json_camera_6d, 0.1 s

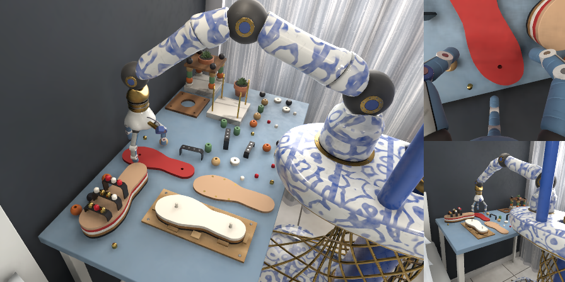R -221 14 979, -6 75 65, -95 16 -28, 113, tips 0 -65 146, 55 32 146, -56 32 147. Base. Camera 1490, 6 -76 -65
{"arm": {"position": [-0.221, 0.014, 0.979], "rotation": [0.319, 0.637, -0.702, -0.946, 0.164, -0.281], "gripper": 0.113, "thumb": [0.000, -0.065, 0.146], "index": [0.055, 0.032, 0.146], "middle": [-0.056, 0.032, 0.147]}, "base": [0.000, 0.000, 0.000]}

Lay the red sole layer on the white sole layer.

{"arm": {"position": [-0.221, 0.015, 0.980], "rotation": [0.318, 0.638, -0.701, -0.946, 0.162, -0.282], "gripper": 0.113, "thumb": [0.000, -0.065, 0.146], "index": [0.056, 0.032, 0.146], "middle": [-0.056, 0.033, 0.146]}, "base": [0.000, 0.000, 0.000]}
